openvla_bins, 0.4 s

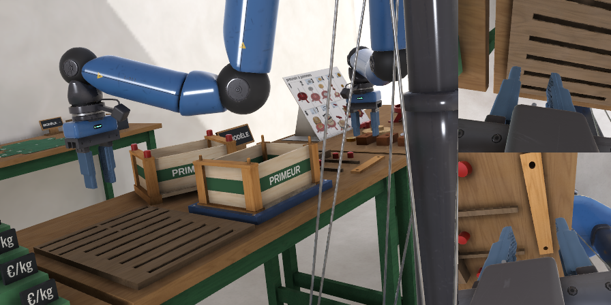R 421 -64 1585, 13 97 19, 80 1 -60, 50. L -257 54 1030, 13 97 19, 67 -23 71, 34. Base. Camera 383, -13 -97 -19

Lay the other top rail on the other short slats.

129 136 127 128 128 128 135 128 128 128 128 128 128 91 128 128 128
